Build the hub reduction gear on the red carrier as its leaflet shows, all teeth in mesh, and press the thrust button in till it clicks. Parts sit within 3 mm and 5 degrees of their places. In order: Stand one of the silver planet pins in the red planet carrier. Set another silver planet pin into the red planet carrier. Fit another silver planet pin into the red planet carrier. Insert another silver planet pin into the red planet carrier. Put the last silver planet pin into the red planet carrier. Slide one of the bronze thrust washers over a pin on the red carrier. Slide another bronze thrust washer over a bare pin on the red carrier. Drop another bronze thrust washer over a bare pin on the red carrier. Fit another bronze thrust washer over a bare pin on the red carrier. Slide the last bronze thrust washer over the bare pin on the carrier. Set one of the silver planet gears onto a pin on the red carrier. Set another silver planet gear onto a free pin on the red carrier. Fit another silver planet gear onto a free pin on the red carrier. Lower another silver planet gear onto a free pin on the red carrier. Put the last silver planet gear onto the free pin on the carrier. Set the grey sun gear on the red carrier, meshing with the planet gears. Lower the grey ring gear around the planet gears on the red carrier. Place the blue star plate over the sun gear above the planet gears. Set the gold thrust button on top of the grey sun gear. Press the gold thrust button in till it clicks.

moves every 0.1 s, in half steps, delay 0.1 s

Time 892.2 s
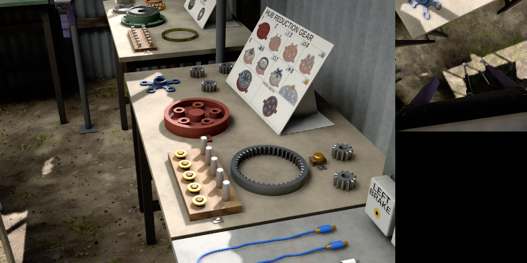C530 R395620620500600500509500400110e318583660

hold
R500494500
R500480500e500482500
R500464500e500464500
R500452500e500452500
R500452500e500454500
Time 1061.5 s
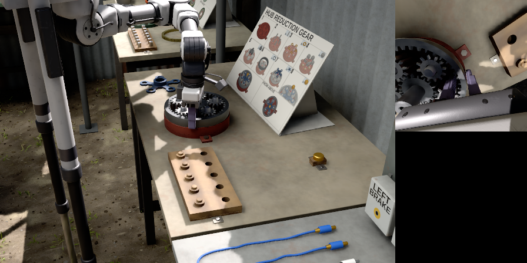C530 R493672560497600500486500401024e478612648

R498476501
R497450503
R497426510500500500505
R495422532500492500500
R489440565500480500511
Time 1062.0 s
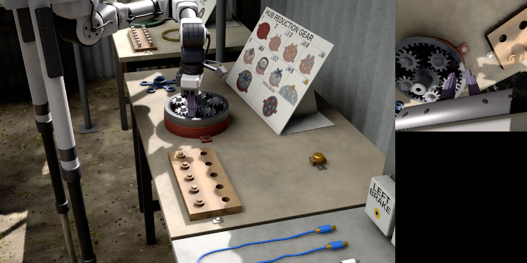C530 R492661561497600500486500401024e477607649

R483466593500470500500
R479486609500468500509e385506584
R476496615500466500500e370512579
R475500615500466500506e363512567
R471500617502466499500e359506556
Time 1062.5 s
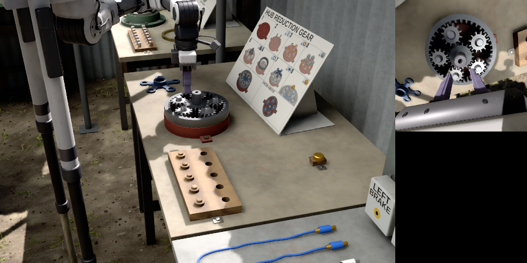C530 R487654586498600499513499401047e454604666

R468500616502466499506e356510539
R466500615502466499500
R465500613502466499506
R461500612502466499500
R458500611500466500506
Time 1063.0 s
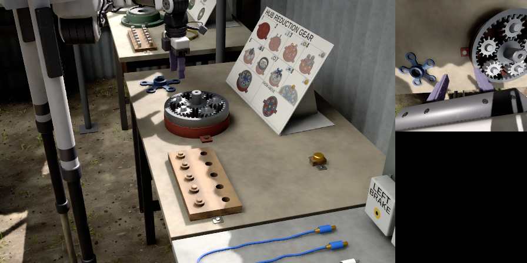C530 R478654615499600499542500409059e416607676

R453500611500466500500
R451500610502468499506
R451506605502468499500e389514469
R452516601502466499500e409520465
R461534582502472499500
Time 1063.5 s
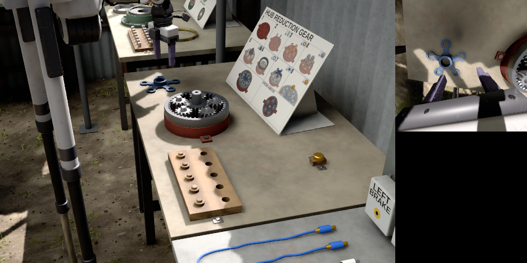C530 R465656645500600499569499427071e379610669

R474552555502482499500
R488552529
R495542510
R499524503
hold
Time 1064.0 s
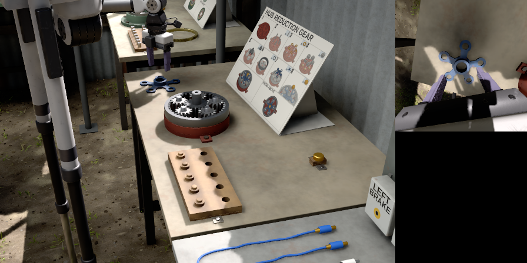C530 R461666653501600500574499433071e372616665

hold
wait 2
R502500499
R503500501
R503500501
hold
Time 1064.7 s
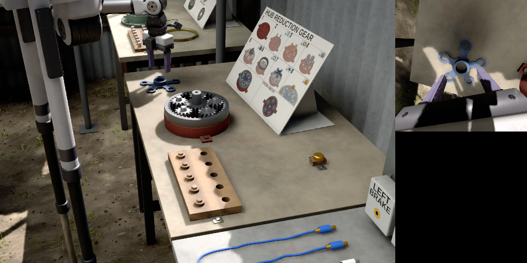C530 R461667653501600500574500433071e372616665

hold
R500502500500498500500
R499514498500492500500
R499530498499486503500
R499540496499482503500
R499544496500482500500
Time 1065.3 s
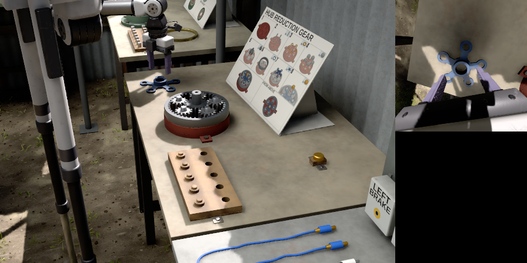C530 R461669653500600500578500437071e372617665

R497542499500486500500
R498536501500494500500e495524493
R500526500
R500516500
R500508500
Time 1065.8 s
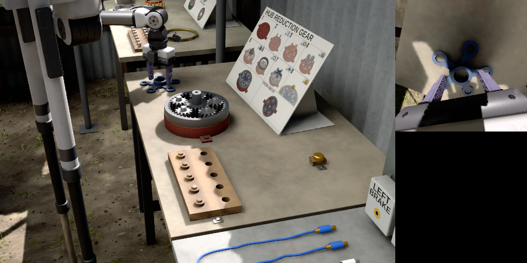C530 R461679652500600499583500444071e372622664

hold
hold
R500498500500500500465
hold
R500500500
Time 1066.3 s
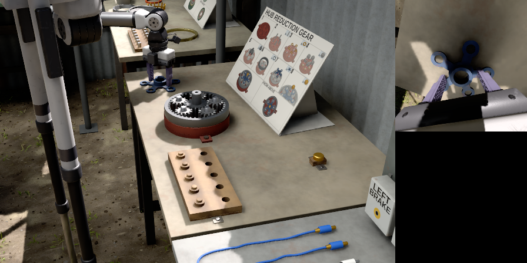C530 R461680653500600500583500444071e372623664

hold
hold
hold
R500496500
R500480500
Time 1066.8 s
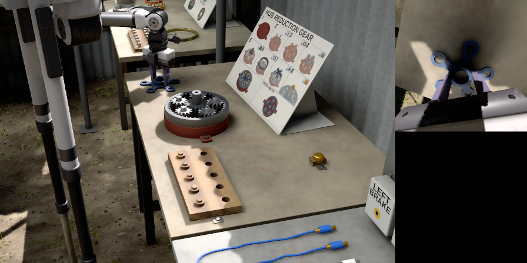C530 R461680652500600500583500444046e372623664

R500458500
R500424500
R502394499e507452512
R504382494e508426514
R507390484e517408515
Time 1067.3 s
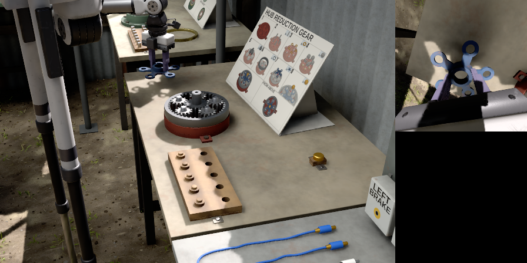C530 R461663652500600500583500444046e373616665

R520414458500504500500e533418517
R534440428500506500500e557448525
R545468407500508500500
R549488397500508500500
R552496391500508500500
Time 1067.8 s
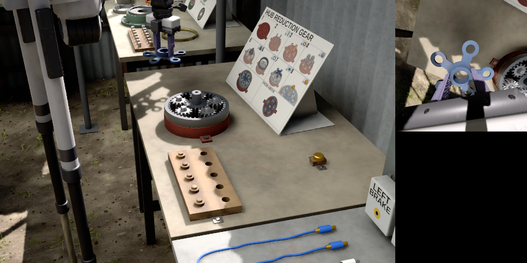C530 R469647637499600500580500441046e384599671

R552500391498508501500
R552500391498508501500
R552498391499508498500
R550498392499508498500
R551498394499510498500
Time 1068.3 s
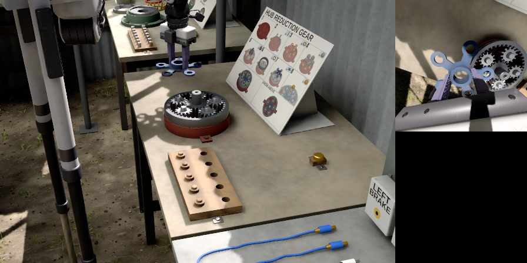C530 R482647610500600500576501435046e417593675

R550500398500508500500
R546502404500506500500
R537506421498506501500
R528510441497506499500
R518512465
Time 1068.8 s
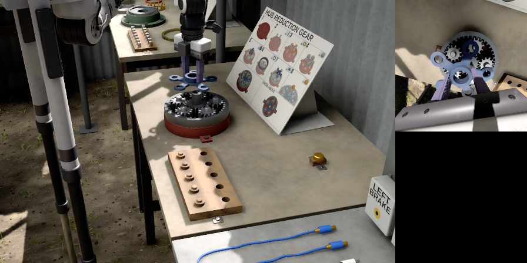C530 R493648586499600500572501430046e450589666

R510512481
hold
hold
hold
R501508502502500499500
R501518502
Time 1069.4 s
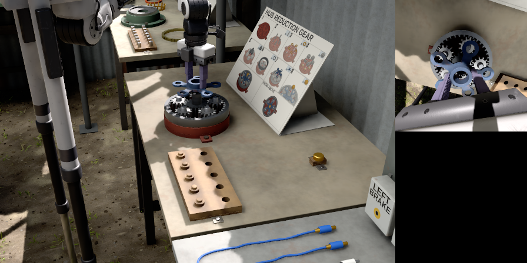C530 R495650583500600499571500430046e456590664

R500524500
R500524500500502500500
R500526500
R498526501
R500526500
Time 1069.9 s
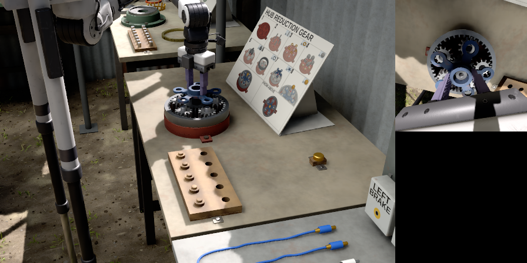C530 R495657583500600500571500429046e457592664

R500524500
R500522500
R498518501
R501510502
hold
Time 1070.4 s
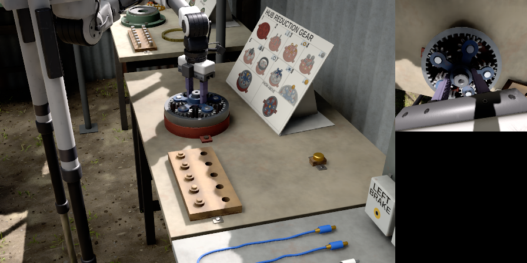C530 R495663583500600500570500429046e457595664

hold
R500498500500500500500
hold
hold
hold
R500500500500500500516
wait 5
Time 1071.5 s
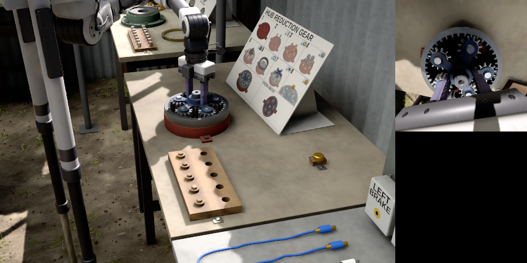C530 R495664583500600500570500429057e457596664

R500494500
R500478500500498500500
R502462499
R509454494
R524456484
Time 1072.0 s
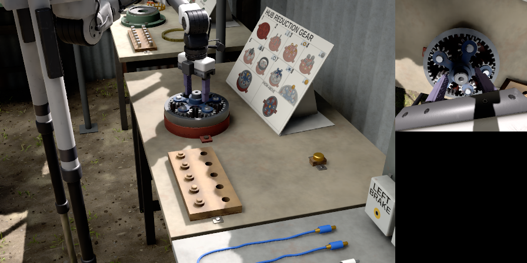C530 R495660583500600500571500430062e457593664

R552468462
R579482443500500500497
R593494431
R596498428501500497496
R596500428
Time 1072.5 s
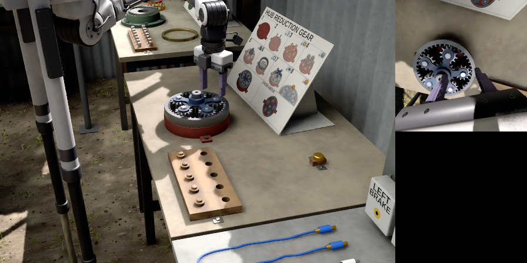C530 R510653573499600500571501430062e471590653

R597498429499500498500
R597500429
R597500429
R597500429
R597500429499500498496
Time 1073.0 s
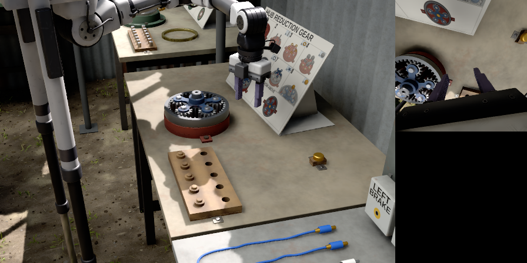C530 R534652555499600500571501430058e489591632

R597502429
R599500429501500497495
R599500429
R597504429
R596514432
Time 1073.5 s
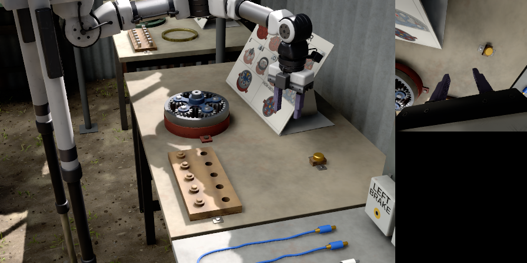C530 R559652537499600501571501430053e501593605

R584526441
R560544457
R536556477
R516556492
R506548500
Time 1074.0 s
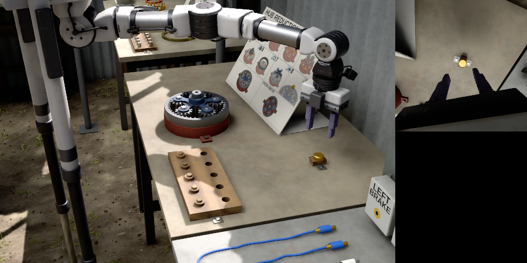C530 R576660524499600501571501430053e503600575

R503532501
R501520502499500498500
hold
R500502500
hold
